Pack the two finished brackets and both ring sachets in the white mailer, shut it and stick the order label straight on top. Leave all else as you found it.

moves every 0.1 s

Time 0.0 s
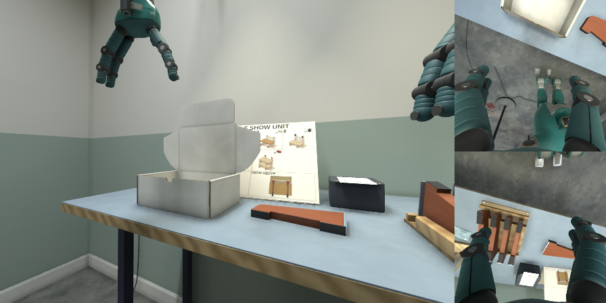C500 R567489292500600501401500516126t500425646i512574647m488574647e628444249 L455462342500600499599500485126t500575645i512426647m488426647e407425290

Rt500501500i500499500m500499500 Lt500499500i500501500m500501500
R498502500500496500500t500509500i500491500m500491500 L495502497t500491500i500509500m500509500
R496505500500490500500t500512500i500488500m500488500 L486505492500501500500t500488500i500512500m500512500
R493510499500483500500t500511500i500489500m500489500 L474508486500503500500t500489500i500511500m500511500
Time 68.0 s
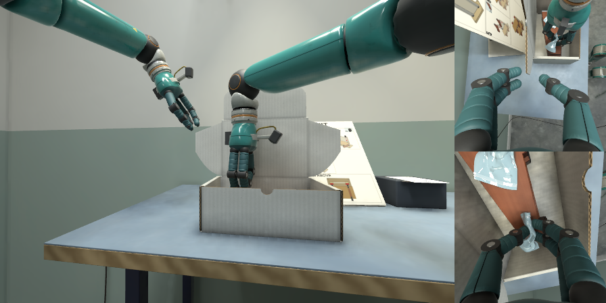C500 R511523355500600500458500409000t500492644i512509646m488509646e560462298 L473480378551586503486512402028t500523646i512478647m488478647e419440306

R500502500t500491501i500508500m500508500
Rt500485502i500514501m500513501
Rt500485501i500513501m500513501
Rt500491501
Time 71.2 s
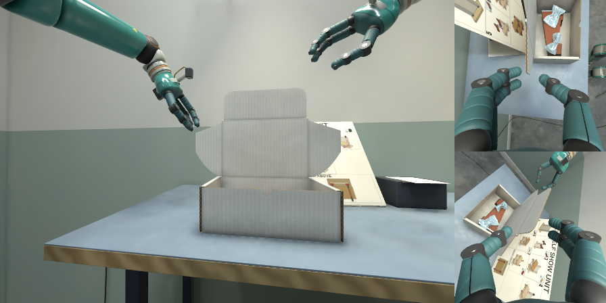C500 R558447361426561529475435572059t500461645i512537646m488538647e607443276 L473480378551586503486511402028t500523646i512478647m488478647e419440306

R488533526495515507500e506514502
R494541512498507503500e512515497
R498535504
R500525501500501500500
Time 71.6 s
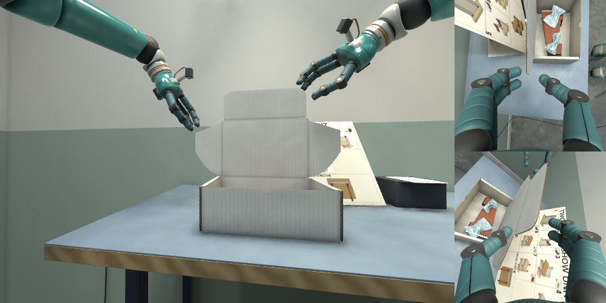C500 R554462368427557537490437577059t500461645i512537646m488538647e610449276 L473480378551586503486511402028t500523646i512478647m488478647e419440306

R500513500
hold
R500500499
hold
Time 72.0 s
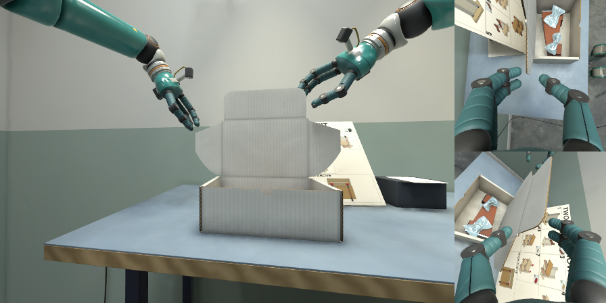C500 R554466368427557537490437577059t500461645i512537646m488538647e612451275 L473480378551586503486512402028t500523646i512478647m488478647e419440306

R499501501
R492507504
R485513508
R482515509503497499500
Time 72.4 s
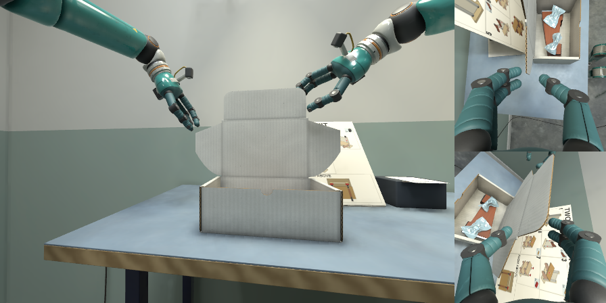C500 R551468370427557537490437577059t500461645i512537646m488538647e610452277 L473480378551586503486511402028t500523646i512478647m488478647e419440306

R484512508507494497500
R489506504511492494500
R494501501514490493500
R496499498516489492500e501499500
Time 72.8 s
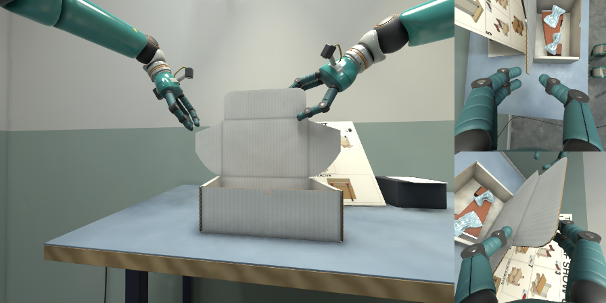C500 R546472372427557537476428565059t500461645i512537646m488538647e608455280 L473480378551586503486511402028t500523646i512478647m488478647e419440306

R496499496516489492500e504499496
R495498490518490492500e512502490
R495501484519490492500t500501500i500499500m500499500e518503484
R496502481520491492500e520501481
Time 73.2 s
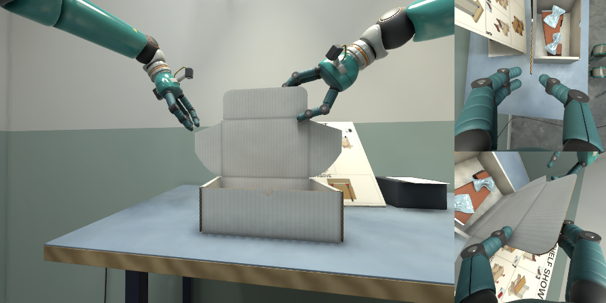C500 R544471369428556540460419542059t500461645i512537646m488538647e613455276 L473480378551586503486511402028t500523646i512478647m488478647e419440306

R496504481520491492500t500504500i500497500m500496500
R496505482520491491500t500503500i500498500m500498500
R496507484520491491500t500507499i500494499m500495499
R496509486519491490500t500510498i500491499m500494499
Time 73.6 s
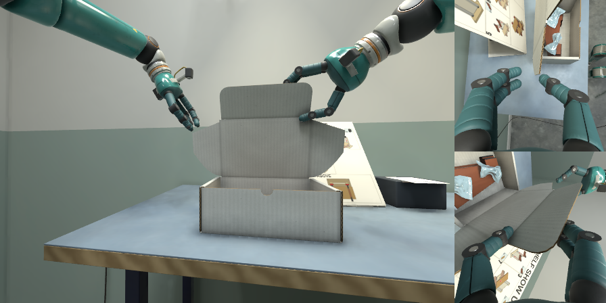C500 R542473360429551548444417506056t500464645i512538646m488535646e620457268 L473480378551586503486511402028t500523646i512478647m488478647e419440306

R497511487519491489500m500494499
R497512489520490489500t500508499i500490500m500495500
R498513490519490489500t500507499i500489499m500496500e508505490
R499515492518490488500e506505493
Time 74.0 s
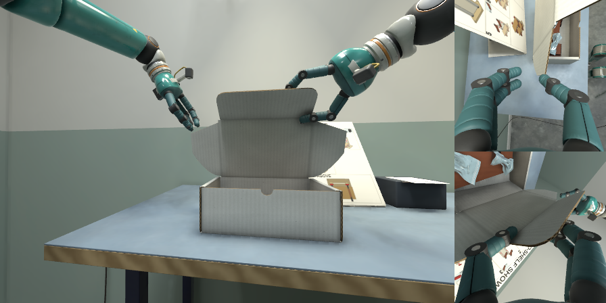C500 R541476355429548552435427478046t500470644i512538646m488529646e625459263 L473480378551586503486512402028t500523646i512478647m488478647e419441306

R500516495518490487500t500505500i500487499m500497500e505507495
R501516497518489487500t500504500m500497500e504507496
R503515498518489487500t500504500i500486499m500497500
R504514499517489487500
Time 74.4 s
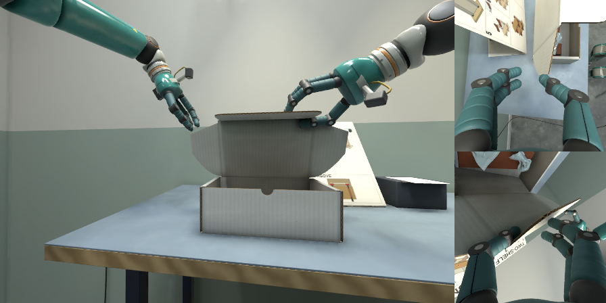C500 R541482352429545554429453447037t500476644i512535647m488525646e627462261 L473480378551586503486511402028t500523646i512478647m488478647e419440306

R504513499516489486500
R503513500516489486500t500498500i500492499m500501500 L500500500
R503511500516489486500i500495499m500502500
R503510499514490488500t500497500
